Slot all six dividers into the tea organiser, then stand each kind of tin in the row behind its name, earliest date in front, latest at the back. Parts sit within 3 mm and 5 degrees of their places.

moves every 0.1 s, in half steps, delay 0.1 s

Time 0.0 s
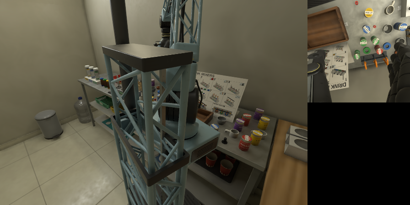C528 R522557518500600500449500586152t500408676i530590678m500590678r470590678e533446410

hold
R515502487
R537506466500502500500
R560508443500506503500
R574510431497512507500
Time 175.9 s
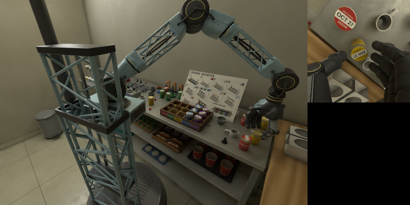C528 R634621393499600506495494600056t500460676i530538678m500539678r470538678e547489431

R500514500
R499504502
hold
hold
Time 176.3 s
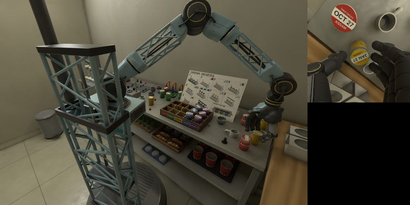C528 R634624393500600506495494600056t500460676i530538678m500539678r470538678e548490431

Rt500502500i500498500m500498500r500498500
Rt500505500i500495500m500495500r500495500
Rt500508500i500491500m500492500r500491500
Rt500511500i500490500m500490500r500489500
Rt500510500i500495500m500490500r500495500
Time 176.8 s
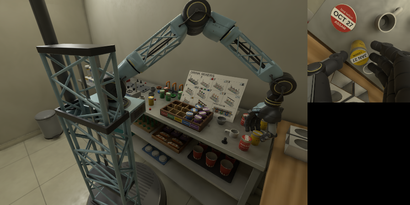C528 R634624393500600506495494600045t500465676i530532678m500533678r470532678e548490431

Rt500499500i500495500m500501500r500495500
Rt500502499i500499500m500498499r500499500
Rt500505498i500499499m500496498r500498499
R500496500t500508498i500499499m500494499r500498499
R500472500
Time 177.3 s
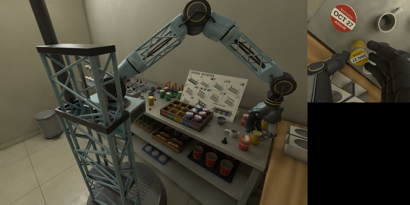C528 R634624393500600506495494600042t500468676i530527678m500533678r470526678e548489431

R498444499i500499500
R491418504i500499500m500492499e467460512
R483404512m500492498r500499500e457450518
R462410526i500499500
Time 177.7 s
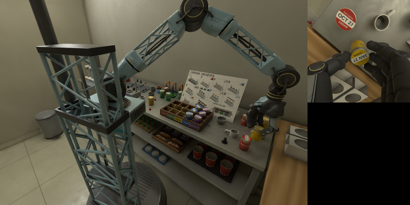C528 R633611394500600506495494600041t500469676i530526677m500534679r470525677e541481433

R440426539
R423452550
R412474558
R408492561e428448531
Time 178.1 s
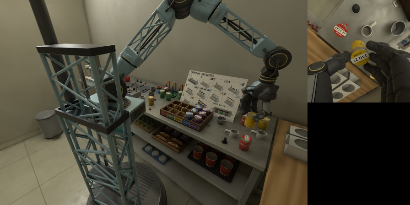C528 R619597403501600506495494600041t500469676i530525677m500534679r470524677e525467438

R408498561e429454529
R408500561e430456523
R407500558e429458516
R408500561e429460511
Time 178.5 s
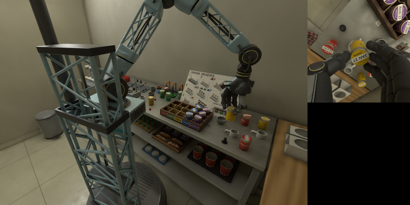C528 R600597415501600506495494600041t500469676i530525677m500534679r470524677e510457443

R407500563e428462508
R408500561e428466504
R409500559e428468499
R409500559502500501500e428470495
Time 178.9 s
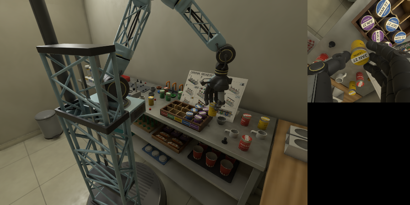C528 R580597429501600506495494600041t500469676i530525677m500534679r470524677e493449444

R408500561
R408502561
R411502560
R416506556
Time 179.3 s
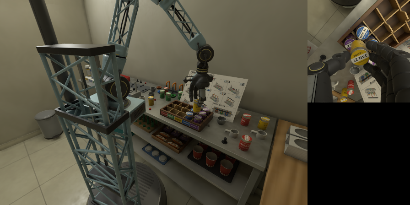C528 R560597442501600506495494600041t500469676i530525677m500534679r470524677e478443441

R425512550
R445522537
R463526524
R483518512
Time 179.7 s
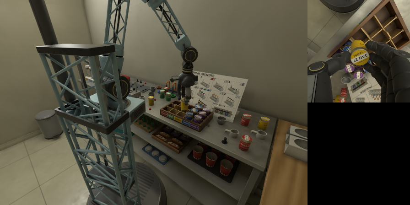C528 R546601451501600506495494600041t500469676i530525677m500534679r470524677e473442440

hold
hold
hold
R501526498504500502500
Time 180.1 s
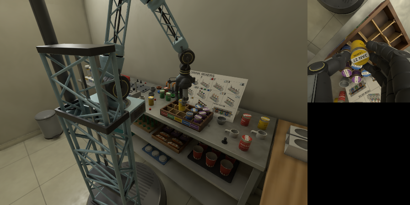C528 R545602452500600507495493600041t500469676i530525677m500534679r470524677e473442440

R501554498
R503566499503500504500
R500558500
R499548497
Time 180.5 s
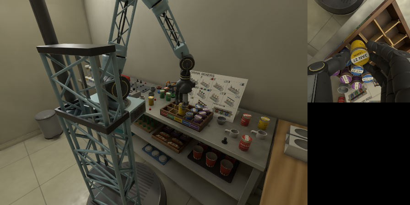C528 R545613452498600508495492600041t500469676i530525677m500534679r470524677e485447447

R498538499e535516515
R500528500e525514513
R500520500e519510507
R501512498e513504502
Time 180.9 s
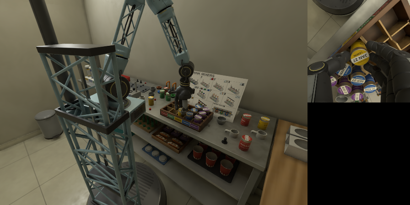C528 R545621452498600509495491600041t500469676i530525677m500534679r470524677e492450449

Re504500500
hold
R499500502
hold
hold
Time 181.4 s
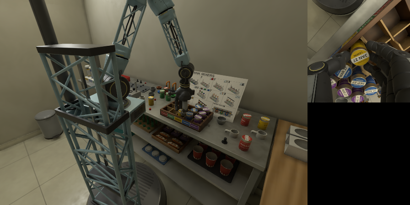C528 R545622452498600509495491600041t500469675i530525677m500534678r470524677e492450450

Rt500503500m500495499
Rt500499500m500499500
Ri500501500m500501500r500501500
hold
Rt500499500i500502500m500501500r500502500
Ri500502500m500501500r500502500
Rt500495500i500506500m500505500r500506500
Rt500492500i500511501m500507500r500512501
Ri500510501m500505500
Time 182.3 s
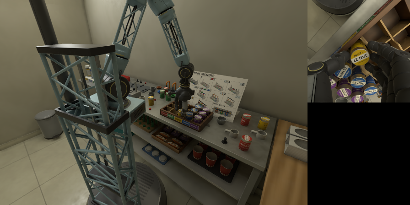C528 R545622452498600509495491600052t500464676i530531677m500539679r470531678e492450449

Rm500502499
Ri500503500m500499499r500503500
Ri500502500m500498500r500502500
Rm500498500
R499500502
hold
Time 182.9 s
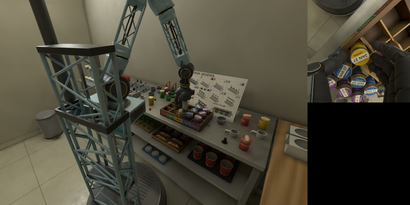C528 R545622452498600509495491600056t500460676i530538678m500539678r470538678e492450450

R501500503
R502484501
R503456499
R520440488
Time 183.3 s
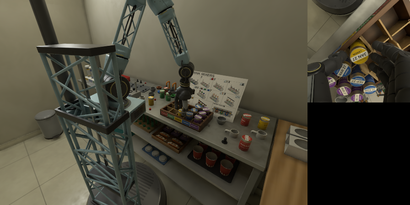C528 R545618452499600509495491600056t500460676i530538678m500539678r470538678e488448448

R552444468
R579462455501502503500
R591480450500504504500e549520509
R592492451497504505500
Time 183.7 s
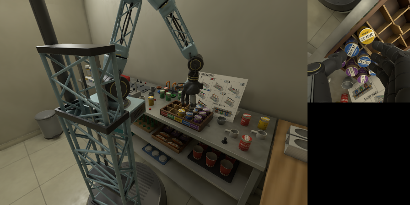C528 R560609444497600509497491599056t500460676i530538678m500539678r470538678e490448446

R596498452497504505500
R596500452498506504500
R597500455499506502500
R600500463499504502500e571544509
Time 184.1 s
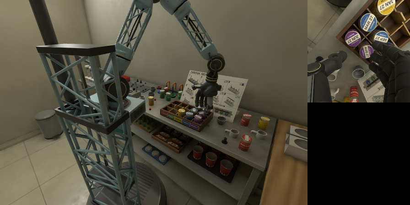C528 R580608434494599508501492600056t500460676i530538678m500539678r470538678e506456448

R601500469499504502500
R603502474498504504500
R603500478498504504500
R606500482501506503500
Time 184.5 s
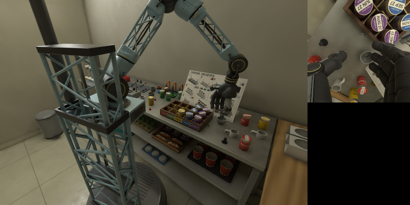C528 R602608428490599508504493600056t500460676i530538678m500539678r470538678e522467449

R606500486501506503500e570560500
R604500490499504502500e569566501
R606502495499504502500e567568496
R606500495499504502500e566572489
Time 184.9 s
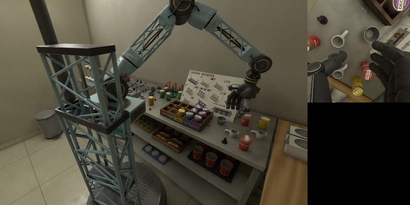C528 R625608426488599508508493599056t500460676i530538678m500539678r470538678e537482449

R606500498501506503500e566578484
R603500501501506503500
R599500499501504503500
R595502499499504502500
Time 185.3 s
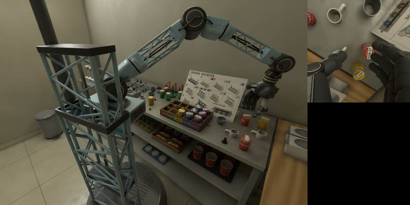C528 R647608425484598508511494599056t500460676i530538678m500539678r470538678e552500444

R588506500500504500500
R576508501
R561512500501502498500
R545514500
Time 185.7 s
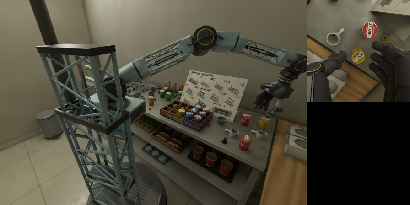C528 R664610425483598508513494599056t500460676i530538678m500539678r470538678e563519436

R524510501
hold
hold
R499500502500500500500
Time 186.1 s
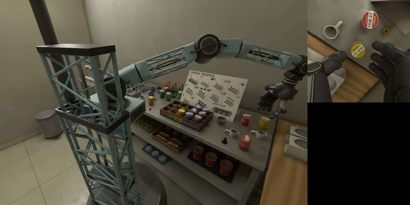C528 R667611425484598508514494599056t500460676i530538678m500539678r470538678e564523434

hold
hold
R498518499
R498540499
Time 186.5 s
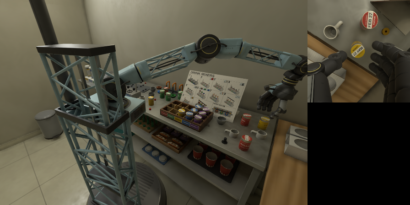C528 R667613425484598508514494599056t500460676i530538678m500539678r470538678e565524434

R500550500
R500542500
R498532499
R501526498
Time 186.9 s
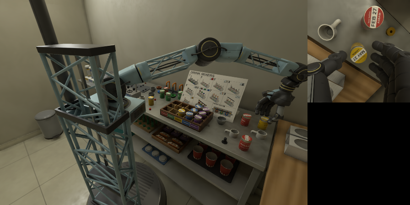C528 R666622425484598508514494599056t500460676i530538678m500539678r470538678e566528434

R500514500e504510506
hold
hold
hold
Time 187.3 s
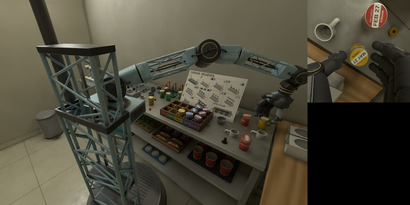C528 R666624425484598508514494599056t500460676i530538678m500539678r470538678e566529435

Rt500501500i500498500m500498500r500498500
Rt500505500i500495500m500495500r500495500
Rt500508500i500491500m500492500r500491500
Rt500511500i500489500m500490500r500489500
Rt500503500i500499500m500498500r500499500
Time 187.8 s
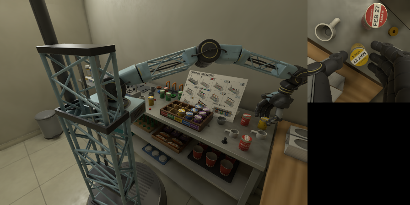C528 R666624425484598508514494599045t500465676i530532678m500533678r470532678e566529435

Rt500502499i500500499m500499499r500500499
Rt500504498i500500499m500497499r500500499
Rt500505498m500496499
R500494500t500506499i500498500m500495499r500497500
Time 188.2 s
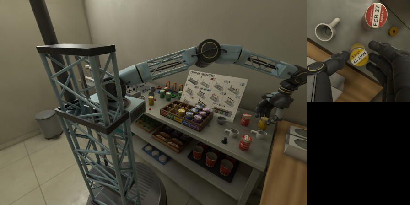C528 R666624425484598508514494599042t500467675i530530677m500533678r470530677e566529435

R500472500t500505499i500498500r500498500
R498444499m500494499
R492418503i500498500m500493499r500499500
R481406506e478440511
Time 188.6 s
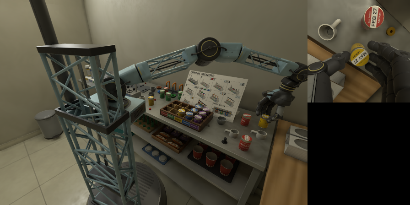C528 R666616425484598508514494599041t500468675i530528677m500533678r470528677e564523435

R459408515502498501500r500499500e464420536
R435424523
R416450529499496502500
R409472530499494502500
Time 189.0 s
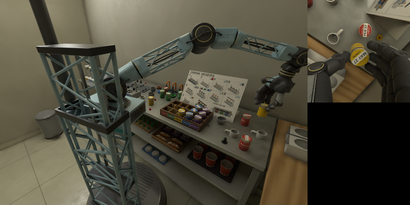C528 R656599429484598509513493599041t500468675i530527677m500533678r470527677e554503444

R402488533499494502500
R397496535499494502500e429420547
R396498537499494502500e428428544
R396500537e428432535
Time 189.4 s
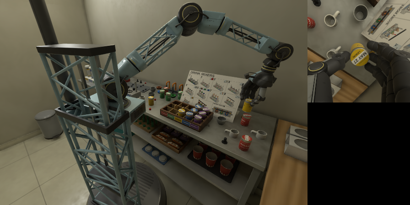C528 R635596435484598508508493599041t500468675i530527677m500533678r470527677e538485454

R396500537499496502500e427436528
R394500536499494502500e427440524
R394500536499494502500e428444517
R397500535499494502500e428446513
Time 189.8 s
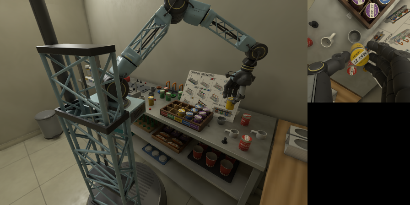C528 R612596443484598507505493600041t500468675i530527677m500533678r470527677e522471458

R397498535499494502500e428450508
R397498535501494503500e428452504
R397500535501494503500e428456499
R396500537e428456497
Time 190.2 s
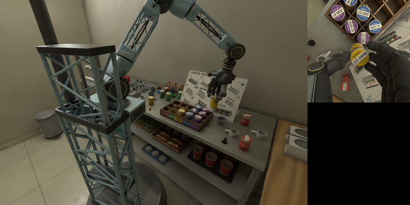C528 R590596451483598507501493600041t500468675i530527677m500533678r470527677e506460459

R396500537499496502500e428458492
R397500535499494502500e429462489
R405506532e437470488
R413510530501496503500e447476489
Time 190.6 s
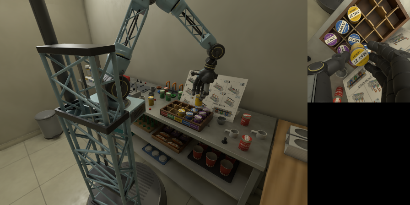C528 R568597458483598506497494600041t500468675i530527677m500533678r470527677e491452457

R432518524e469486495
R454526515500498500500
R478522509
hold
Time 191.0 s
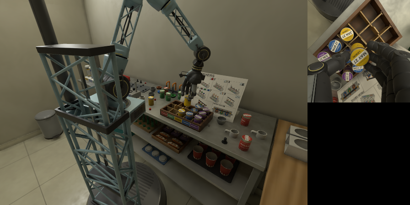C528 R555601463483598506495494600041t500468675i530527677m500533678r470527677e486450457

hold
hold
R502528501503500499500
R502554501505502498500
